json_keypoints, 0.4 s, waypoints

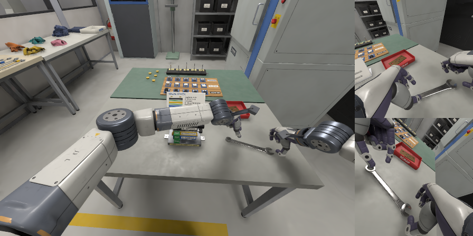R 458 -444 43, 0 0 -100, 99 -15 0, 32, tips 16 14 108, 16 79 109, 6 44 74, -10 40 66, -21 39 60. L 520 -303 78, -21 -45 -87, -91 41 0, 17, tips 15 -24 125, 15 -69 126, 6 -44 74, -10 -40 66, -22 -39 59. Base. Head -2 43. Camera 133 -4 533, 73 -3 -68, -4 -100 0
{"right": {"points": [458.4, -444.0, 163.0, 432.4, -439.9, 43.0, 484.0, -447.9, 43.0], "thumb": [15.7, 14.3, 108.2], "index": [15.5, 79.2, 109.0], "middle": [5.8, 43.8, 74.4], "ring": [-10.1, 40.2, 66.0], "little": [-21.0, 38.7, 60.0]}, "left": {"points": [544.2, -248.3, 182.1, 502.5, -295.1, 78.1, 536.7, -310.5, 78.1], "thumb": [14.5, -24.1, 124.7], "index": [15.3, -69.5, 125.7], "middle": [6.2, -43.7, 74.3], "ring": [-10.2, -40.5, 65.7], "little": [-21.7, -39.3, 59.4]}, "base": [0.0, 0.0, 0.000], "head": [-0.043, 0.749]}

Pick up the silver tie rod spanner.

{"right": {"points": [458.1, -443.8, 163.8, 432.2, -439.8, 43.8, 483.9, -447.8, 43.7], "thumb": [15.4, 14.8, 108.2], "index": [15.0, 79.2, 109.4], "middle": [5.8, 43.8, 74.5], "ring": [-10.2, 40.3, 65.9], "little": [-20.7, 38.6, 60.0]}, "left": {"points": [544.6, -249.9, 162.2, 503.1, -297.0, 58.2, 537.5, -312.4, 58.3], "thumb": [14.6, -24.0, 124.7], "index": [15.1, -69.8, 125.8], "middle": [6.2, -43.7, 74.4], "ring": [-10.3, -40.5, 65.6], "little": [-21.4, -39.3, 59.5]}, "base": [0.1, 0.1, 0.000]}
